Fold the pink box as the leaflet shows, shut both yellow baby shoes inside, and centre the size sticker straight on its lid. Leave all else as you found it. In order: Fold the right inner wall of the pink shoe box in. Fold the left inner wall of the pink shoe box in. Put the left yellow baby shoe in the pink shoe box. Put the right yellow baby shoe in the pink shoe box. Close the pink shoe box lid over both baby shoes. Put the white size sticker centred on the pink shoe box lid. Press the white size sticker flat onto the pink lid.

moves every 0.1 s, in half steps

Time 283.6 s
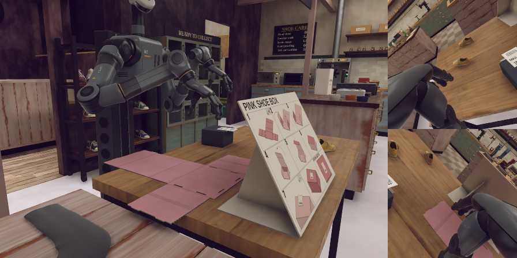C512 R511540496500600500595500468096t517487622i529606624m506607625r482607621e405526500 L533521606501600500406500533096t517513622i529394623m506393625r482393621e469546643

hold
B500500497
B500500489
B500500476
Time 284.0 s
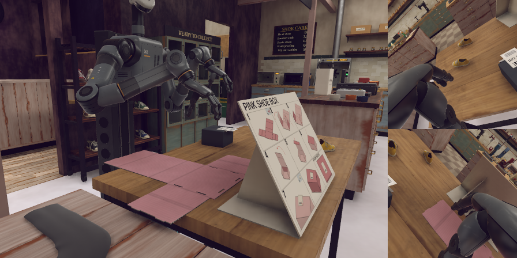C512 R510540495500600500594500467096t517487622i529606623m506607625r482607621e403526500 L533521605501600500406500534096t517513622i529394623m506393625r482393621e469546643

B500500463
R497500497 B500500453
L499500497 B500500444
L499500497 B500500437
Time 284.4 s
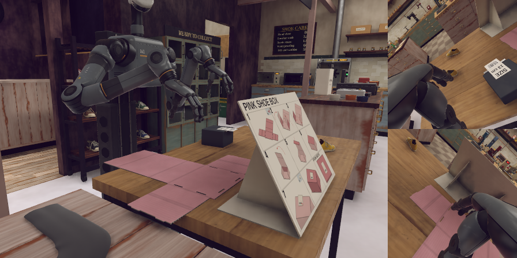C512 R493540483500600500589500455096t517487622i529606623m506607625r482607621e389526502 L531521589501600500411501546096t517513622i529394623m506393625r482393621e473546635

R498500499 B500500430
B500500426
B500500422
L498498499 B500500420
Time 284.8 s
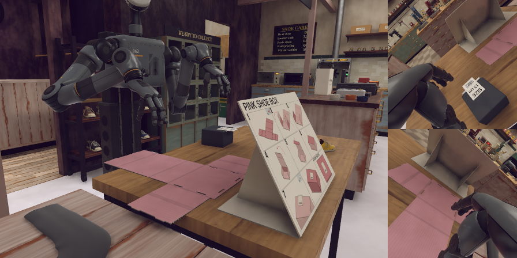C512 R460540468500600500575500434096t517487622i529606623m506607625r482607621e366526511 L522521561501600500425500566096t517513622i529394623m506393625r482393621e477546622

B500500420
L500500500 B500500422
B500500427
B500500433
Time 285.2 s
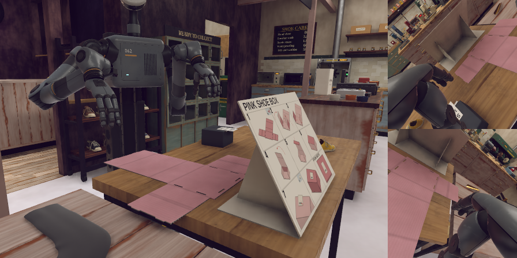C512 R426540462500600500559500419096t517487622i529606623m506607625r482607621e344526525 L508521538501600500442500581096t517513622i529394623m506393625r482393621e478546608

B500500440
B500500449
L501500503 B500500459
B500500470
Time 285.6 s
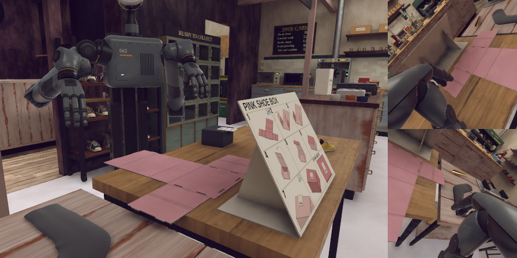C512 R405540462500600500546500411096t517487622i529606623m506607625r482607621e332526537 L497521526501600500454500589096t517513622i529394623m506393625r482393621e477546598

R504500501 B500500481
L504500501 B501500493
R504498499 B508500507
B522500522
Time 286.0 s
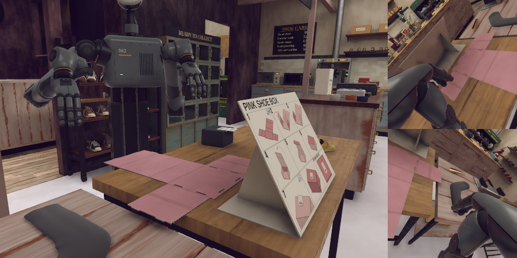C512 R404539461500600499545499411096t517487622i529606624m506607625r482607621e330526538 L497520524501600499455501589096t517513622i529394623m506393625r482393621e477546595

L505502497 B537501536
B548502547
R509506492 B555503554
L504502499 B558503555
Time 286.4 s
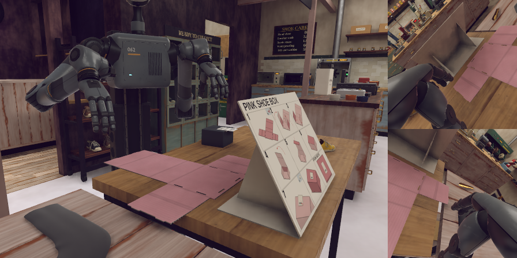C512 R432540444500600500556500417096t517487622i529606623m506607625r482607621e350526511 L517521518501600500444500583096t517513622i529394623m506393625r482393621e488546587

R503498503 B555503551
B548502543
R497498503 B537501533
B522501518
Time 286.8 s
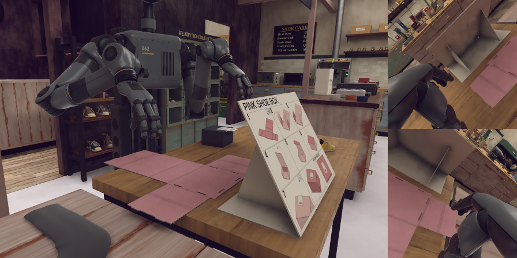C512 R468540428499600500567501426096t517487622i529606623m506607625r482607621e375526485 L541522514500600500433500574096t517513622i529394623m506393625r482393621e501546579

L492496504
R489494507
hold
hold
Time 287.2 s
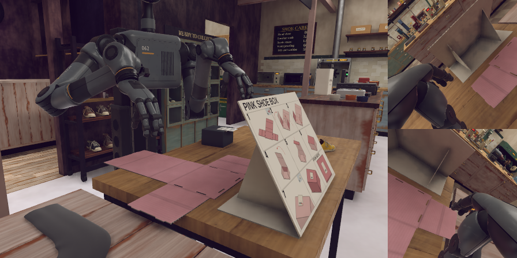C512 R467539429500600500567500426096t517487622i529606623m506607625r482607621e376526483 L540521515501600500433501574096t517513622i529394623m506393625r482393621e502546578

hold
hold
hold
hold
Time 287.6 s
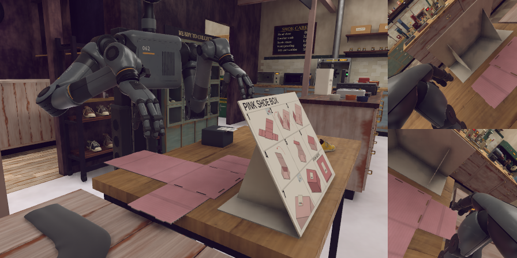C512 R467540429500600500567500426096t517487622i529606623m506607625r482607621e376526483 L540521514501600500433500574096t517513622i529394623m506393625r482393621e502546578

hold
hold
hold
Lm500513500r500505501
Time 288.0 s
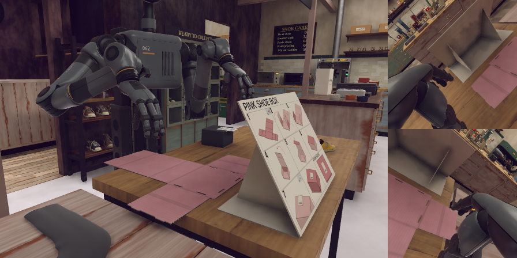C512 R468540429500600500567500426096t517487622i529606623m506607625r482607621e377526483 L540521514501600500433500574096t517513622i529394623m506393625r482393621e502546578

Lm500539491r502527499
Li500501500m500557469r505559479
Lm500547455r504559453
Lm500524461r502536449
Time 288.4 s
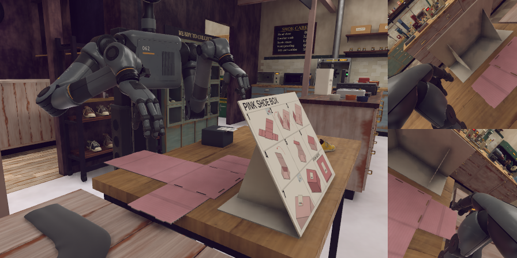C512 R468540429500600500567500426096t517487622i529606623m506607625r482607621e377526483 L540521514501600500433501574072t517513622i529395624m506453588r487457589e502546578

hold
Lm500501492r500501488
Lr500500496
R503502499500494500500 L501504496500506500500t500496501i499509501
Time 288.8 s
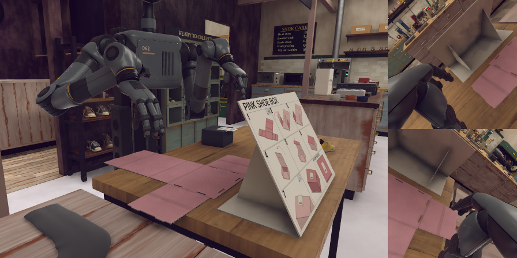C512 R468540429500600500568500426096t517487622i529606623m506607625r482607621e377526483 L540521514501600500433501575070t517513622i529395624m506456575r487460567e502546578

R510508495500480500500 L504516489498518499500t500490502i499515502e515504524
R517514493499468502500 L507526483496528501500t500489501i499516497e527506540
R521516492499462502500 L510528482496532501500t500488501i499513492e532504544
R521516492500462500500 L508528482496532501500t500489496i499512486e533502542
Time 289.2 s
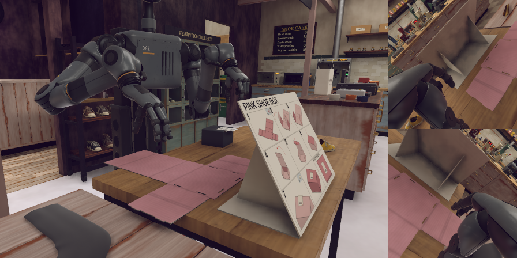C512 R471543427499600499583501445096t517487622i529606623m506607625r482607621e377524481 L542526511501600498450502587047t517499624i527416619m506456575r487460567e507547584

R519516493500462500500 L506528481496532501500t500488488i500504492e533500542
R517516493500462500500 L506528481496534501500t500488484i500503493e535496541
R518516491500462500500 L509528480496534501500t500491494i500503499e538494539
R520516492500462500500 L511528480494532500500t500503503i500501499e533494534
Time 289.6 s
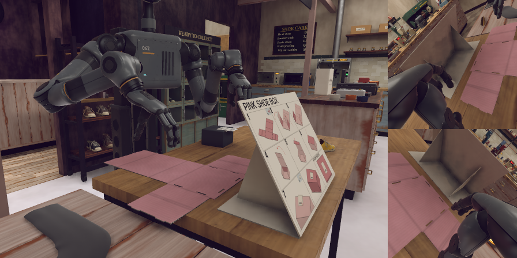C512 R475547425498600499596501470096t517487622i529606623m506607625r482607621e379522477 L543532506500600495473504596030t517485612i527422611m506456575r487460567e515546593

R520516492499464502500 L508528482493532502500t500499497i500501498e520496521
R520516492499464502500 L508528482496534501500t501493496i500506498m500500499r500500499e511496510
R520516492500462500500 L509528480496534501500t500501498i500500499m500501500r500501500e511494504
R517516493502462501500 L509528480496532501500t500501500i500501499r500501500
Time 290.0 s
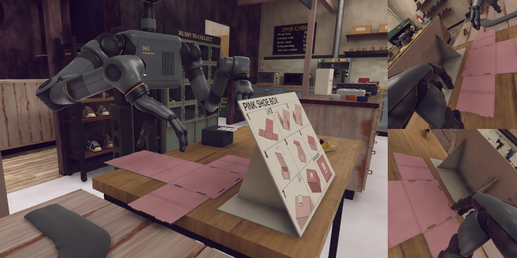C512 R479550424498600499600502498096t517487622i529606623m506607625r482607621e384520472 L545538501498600493498507600027t517484611i527424610m506456574r487460566e519545595

R519516493501464503500 L508528482496532501500t499503498i500497500m500500501r500500501
R520514492499464502500 L508528482496532501500t500500497
R520514492500462500500 L509528480496532501500r500499500
R520516492500462500500 L509528480496532501500i500499500
